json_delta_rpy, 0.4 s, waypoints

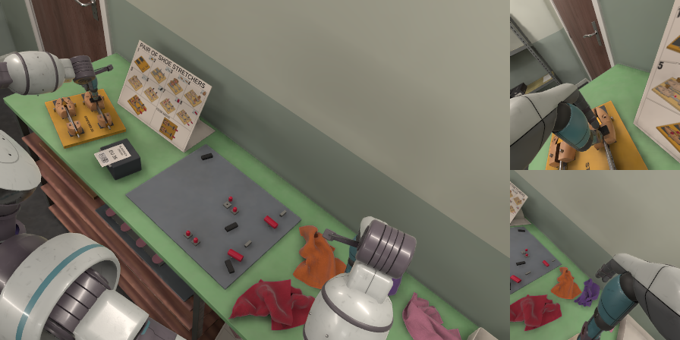R 465 -672 458, 0 0 -100, 100 0 0, 119, tips 21 -14 152, 30 130 154, 6 130 155. L 883 533 96, 14 -7 -99, -48 -88 -1, 0, tips 21 -44 153, 24 -69 155, 9 -54 93. Base. Camera -152 -605 1303, 64 23 -74, 46 -88 13

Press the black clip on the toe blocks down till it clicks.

{"right": {"position": {"x": 0.1, "y": -0.1, "z": 0.0}}, "left": {"position": {"x": 1.2, "y": -1.9, "z": -0.4}, "rotation": {"roll": 5.5, "pitch": 7.1, "yaw": 0.7}, "thumb": {"thumb_x": 0.0, "thumb_y": -3.9, "thumb_z": 1.0}, "index": {"index_x": -0.1, "index_y": 4.0, "index_z": -0.1}, "middle": {"middle_x": 0.0, "middle_y": 0.1, "middle_z": 0.6}}, "base": {"forward": 0.0, "left": 0.1, "turn_left": 0.0}}
